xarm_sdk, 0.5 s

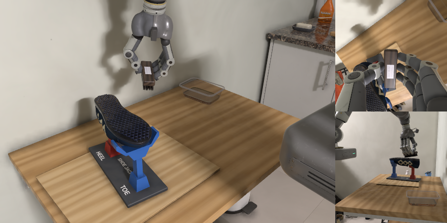R 620 156 264, 23 0 -97, -49 -87 -11, 28, tips 0 -28 176, 30 23 178, 0 23 177, -30 24 177. Base. Camera -90 613 588, 70 -52 -49, -60 -80 -1
arm.set_servo_cartesian([620.3, 155.7, 264.2, -173.4, -11.4, -30.6])
arm.set_gripper_position(156)
arm.move_thumb(0.0, -28.0, 175.8)
arm.move_index(30.3, 22.7, 177.7)
arm.move_middle(0.0, 23.3, 177.4)
arm.move_ring(-30.3, 24.2, 177.3)
base.move(0.0, 0.0, 0.0)

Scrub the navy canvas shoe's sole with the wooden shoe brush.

arm.set_servo_cartesian([576.7, 271.9, 281.7, -178.0, -2.9, -43.7])
arm.set_gripper_position(73)
arm.move_thumb(0.0, -4.8, 167.6)
arm.move_index(30.3, 8.7, 172.7)
arm.move_middle(0.0, 9.2, 173.2)
arm.move_ring(-30.3, 13.9, 174.1)
